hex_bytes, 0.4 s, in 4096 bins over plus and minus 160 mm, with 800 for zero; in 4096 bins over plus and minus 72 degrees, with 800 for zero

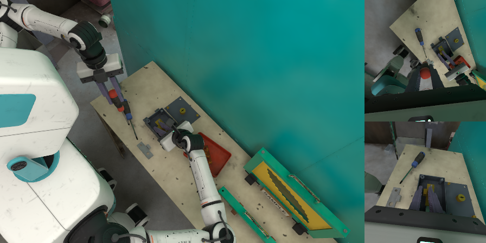R -52 1012 436, -47 71 53, 74 0 67, 20. L -197 806 453, 17 97 -19, 96 -12 23, 28. Base. Camera 1049, 4 91 42, 100 -4 0

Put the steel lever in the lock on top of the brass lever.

87F7E7771800800800D7B800800800800800800FFC800800800
